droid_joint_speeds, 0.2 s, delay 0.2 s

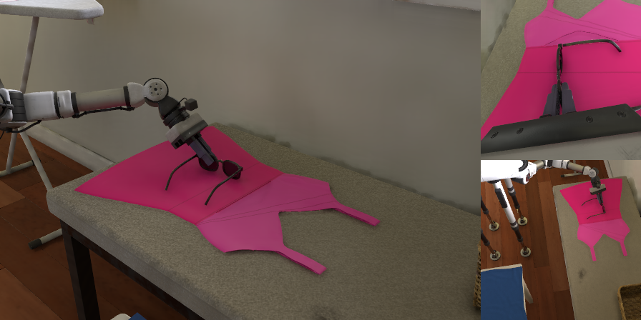R joints -58 62 89 94 85 60 49, 790 -85 545, 17 -70 -70, -97 -24 0, 6. Torso joints 383. Camera -39 -932 1140, 66 60 -45, 67 -74 0

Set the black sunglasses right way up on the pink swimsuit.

[0.01, 0.00, 0.00, -0.01, -0.01, 0.00, 0.00, 0.95, 0.000]
